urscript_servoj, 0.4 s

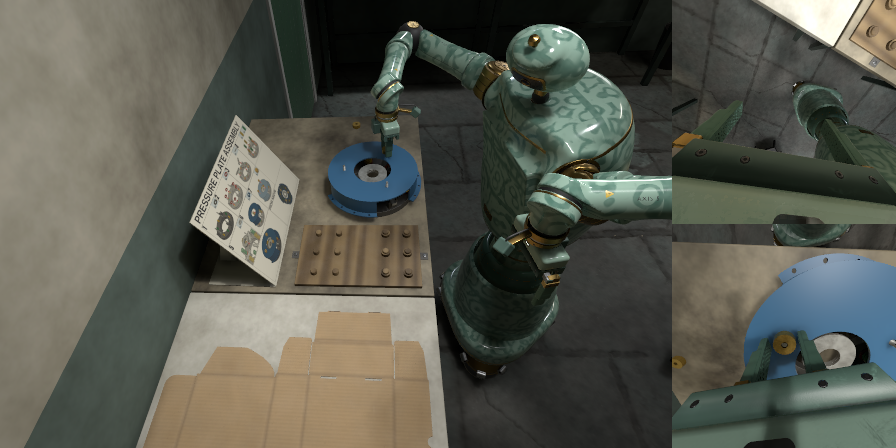R joints 120 56 -102 125 -114 105 -147, 423 -228 86, 0 -1 -100, -4 100 -1, 38. L joints 43 136 -14 134 164 -96 50, 284 378 221, 0 0 -100, 0 -100 0, 110. Torso joints 238. Base. Camera 661 785 925, -3 -66 -75, -99 14 -8
servoj([2.0938, 0.9696, -1.7879, 2.1841, -1.9848, 1.8278, -2.5717]) # right
rq_move(166) # right
servoj([0.7508, 2.3791, -0.2384, 2.3336, 2.8599, -1.6731, 0.8745]) # left
rq_move(0) # left
set_torso([0.238])
set_base([0.000, 0.000, 0.0000])

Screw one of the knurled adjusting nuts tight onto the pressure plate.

servoj([2.0934, 0.9703, -1.7876, 2.1832, -1.9848, 1.8286, -2.5713]) # right
rq_move(254) # right
servoj([0.7494, 2.3795, -0.2367, 2.3337, 2.8603, -1.6726, 0.8751]) # left
set_base([0.000, 0.000, -0.0004])
